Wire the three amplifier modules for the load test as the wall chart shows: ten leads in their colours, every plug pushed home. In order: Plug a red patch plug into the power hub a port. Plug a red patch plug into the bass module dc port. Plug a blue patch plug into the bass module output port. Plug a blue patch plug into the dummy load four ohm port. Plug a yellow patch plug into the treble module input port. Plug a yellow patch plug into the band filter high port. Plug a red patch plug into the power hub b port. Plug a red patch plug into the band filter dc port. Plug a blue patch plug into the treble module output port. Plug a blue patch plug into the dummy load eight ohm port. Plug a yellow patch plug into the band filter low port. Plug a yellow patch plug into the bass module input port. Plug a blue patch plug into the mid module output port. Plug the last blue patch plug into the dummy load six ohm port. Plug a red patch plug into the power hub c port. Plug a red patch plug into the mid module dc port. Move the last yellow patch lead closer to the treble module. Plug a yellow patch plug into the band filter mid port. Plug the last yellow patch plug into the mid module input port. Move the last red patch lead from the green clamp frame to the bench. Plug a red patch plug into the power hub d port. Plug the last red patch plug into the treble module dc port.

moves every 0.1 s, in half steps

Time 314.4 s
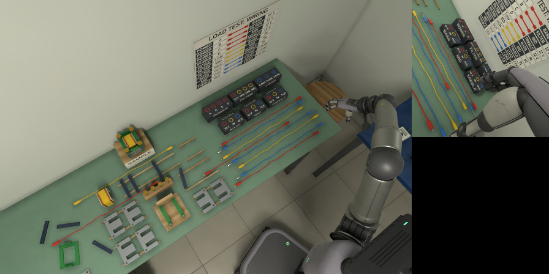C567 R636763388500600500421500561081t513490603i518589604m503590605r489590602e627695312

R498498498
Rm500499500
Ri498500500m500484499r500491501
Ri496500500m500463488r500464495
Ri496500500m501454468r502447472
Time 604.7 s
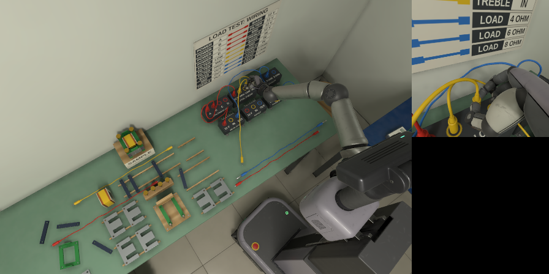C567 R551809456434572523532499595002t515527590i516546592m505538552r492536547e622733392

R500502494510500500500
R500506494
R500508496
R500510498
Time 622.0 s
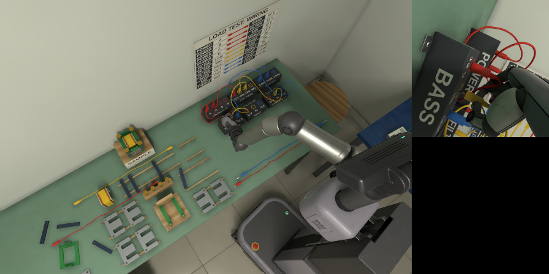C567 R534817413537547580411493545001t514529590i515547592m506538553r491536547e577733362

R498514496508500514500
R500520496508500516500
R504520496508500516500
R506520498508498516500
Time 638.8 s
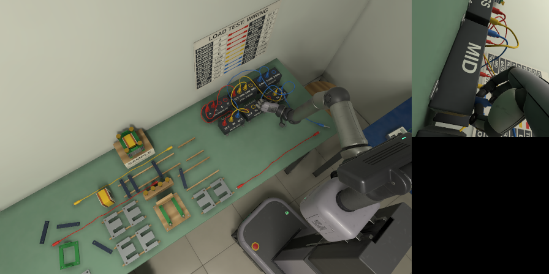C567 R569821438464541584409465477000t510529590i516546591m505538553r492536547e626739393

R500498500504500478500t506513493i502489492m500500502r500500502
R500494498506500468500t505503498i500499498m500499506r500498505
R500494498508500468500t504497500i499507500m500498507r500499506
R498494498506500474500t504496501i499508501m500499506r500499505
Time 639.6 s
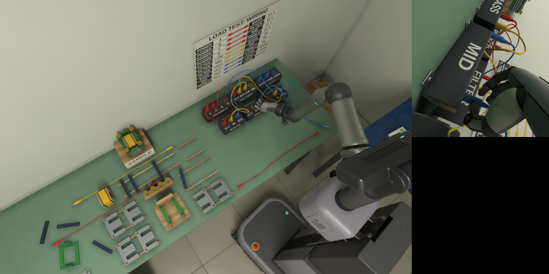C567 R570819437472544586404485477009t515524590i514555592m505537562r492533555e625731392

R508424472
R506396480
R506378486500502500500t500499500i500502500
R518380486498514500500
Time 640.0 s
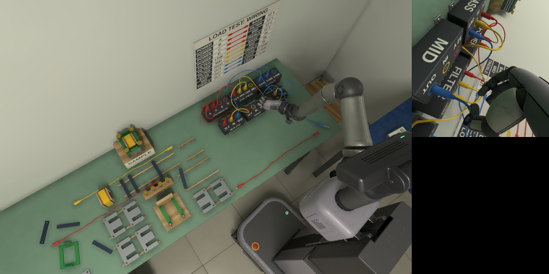C567 R571807433472544586404485477009t515524590i515554592m505537562r492533555e629718389

R532398482498528498500
R546432479496540498500
R552462477494548496500
R556486477494552496500e494470482
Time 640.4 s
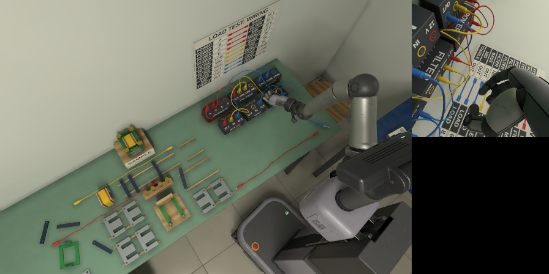C567 R577792430488546588401485494010t515524590i515556592m505537562r492533555e632705383

R556498479494552496500
R556506479494552498500
R556510479494552498500
R556512479492552498500
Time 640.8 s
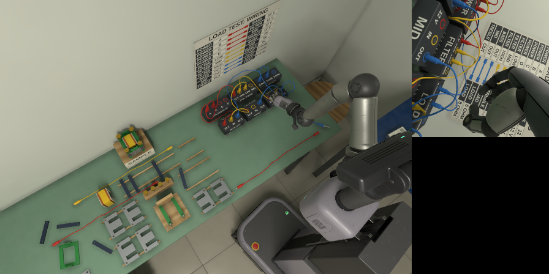C567 R587792428513549586403487522010t515524590i515556592m505537562r492533555e631703381

R556514479492552498500
R556514481492552500500
R556518481494552500500e492514508
R556518483494554500500
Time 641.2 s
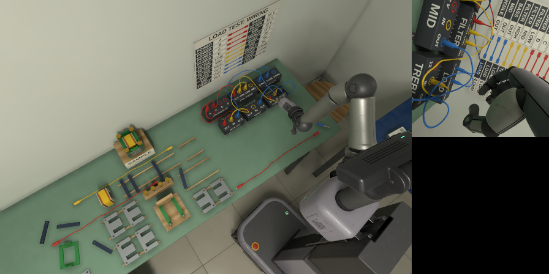C567 R597795425535553577413488548010t515524590i515556592m505537562r492533555e629703381

R556518483494554500500
R554518483494552502500
R556518481492552502500
R554518483494552502500
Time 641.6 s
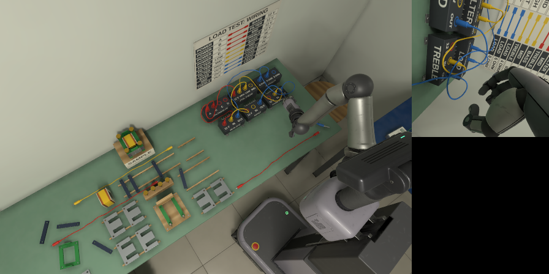C567 R606798422555556562430490571010t515524590i515556592m505537562r492533555e628706383

R556518483494552502500e512520514
R556518483494552504500
R558518483494552504500
R558520485494552504500
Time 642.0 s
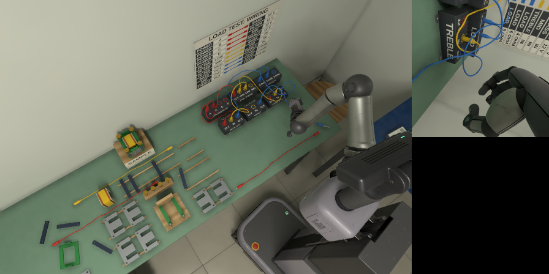C567 R614801420567558545450491586010t515524590i515556592m505537562r492533555e630709385

R556520485494552504500
R554522485496552506500
R554524485496552506500
R552528487496552506500
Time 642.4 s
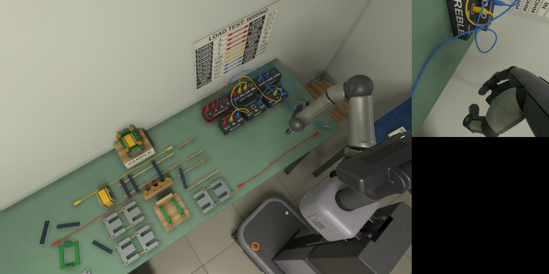C567 R625805417576562521479493598010t515524590i515556592m505537562r492533555e633712387

R550530487496552506500
R548532487498552506500
R548534489498552506500e526538514
R546538489498552506500
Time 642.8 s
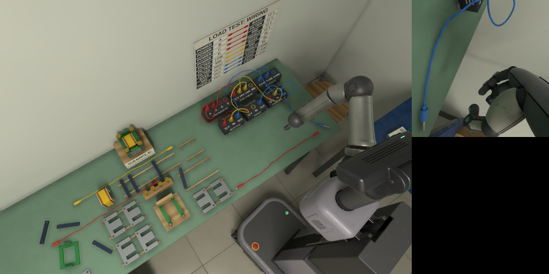C567 R632810415576565498507495600010t515524590i515556592m505537562r492533555e636717389

R546540489498552508500
R544544489500552508500
R540544491500550508500
R536544492500546506500
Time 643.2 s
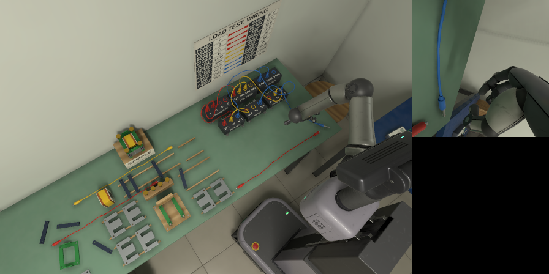C567 R639817413570568477535496594010t515524590i515556592m505537562r492533555e639723391

R530538494500540506500
R520528494500528504500
R510514496
hold
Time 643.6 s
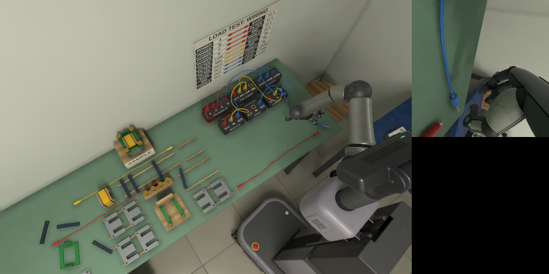C567 R643823412563569465551498586010t515524590i515556592m505537562r492533555e641728392

hold
hold
R510510494
R520520492
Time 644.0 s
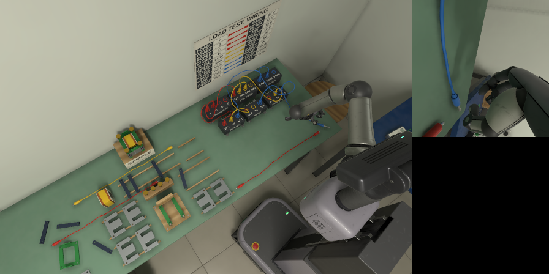C567 R644823411563569464551498586010t515524590i515556592m505537562r492533555e641728392

R530530488
R530532488
R526534488
R518532492
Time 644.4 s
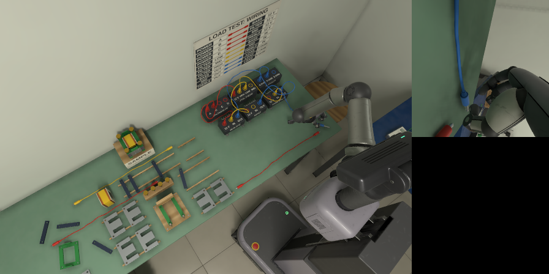C567 R648829410563569464551498586010t515524590i515556592m505537562r492533555e642731392

R510528494
R504524496
R500520498
R500516498
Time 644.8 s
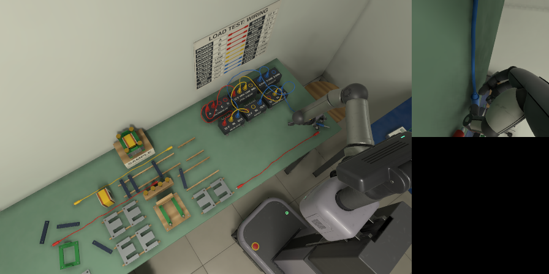C567 R649832410563569464551498586010t515524590i515556592m505537562r492533555e641734393

hold
R498506498
hold
Rt500499501
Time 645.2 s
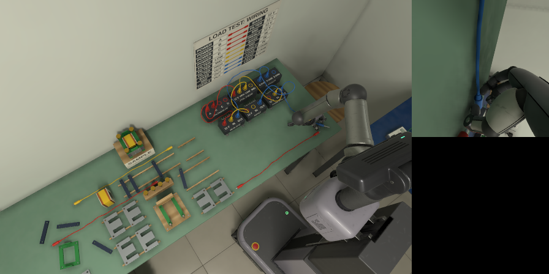C567 R649834410563569464551498586010t514524590i514556592m505537562r492533555e640735393

Ri500499500
Rt501503501i501495500
R500502498t501504501
Rt501504500i501494499
Ri501494500
R500504498500500500500
